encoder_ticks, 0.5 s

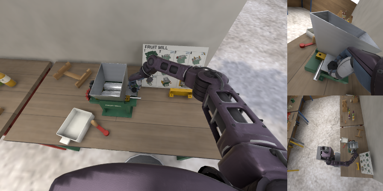R joints 70 9 -94 55 116 -52 -46, 505 88 189, -26 4 -97, 16 99 0, 12, tips 13 22 104, 13 57 105, 5 37 60, -8 34 54, -18 33 48. Torso joints 838. Base. Head 4 58. Camera 121 4 745, 53 4 -85, 8 -100 0
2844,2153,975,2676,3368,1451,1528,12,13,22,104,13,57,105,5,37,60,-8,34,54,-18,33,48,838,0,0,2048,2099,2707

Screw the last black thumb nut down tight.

2889,2212,872,2831,3288,1647,1819,0,20,69,73,24,10,68,5,37,56,-8,34,50,-17,33,45,838,0,0,2048,2099,2707
